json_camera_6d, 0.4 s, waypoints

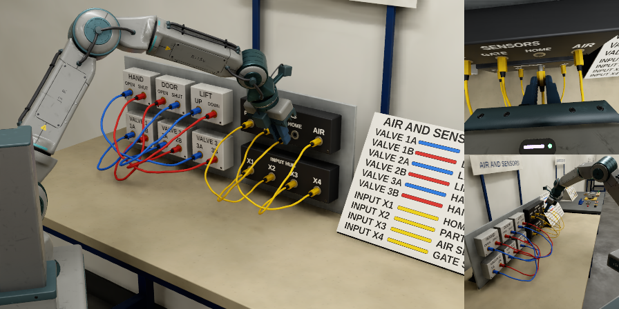R 120 -41 1860, 34 67 66, 76 22 -61, 14. Base. Camera 847, -1 -93 -36
{"arm": {"position": [0.120, -0.041, 1.860], "rotation": [0.551, -0.714, 0.432, 0.761, 0.218, -0.611], "gripper": 0.014}, "base": [0.000, 0.000, 0.000]}

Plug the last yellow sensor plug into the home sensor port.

{"arm": {"position": [0.133, -0.046, 1.877], "rotation": [0.551, -0.714, 0.432, 0.761, 0.217, -0.611], "gripper": 0.000}, "base": [0.000, 0.000, 0.000]}
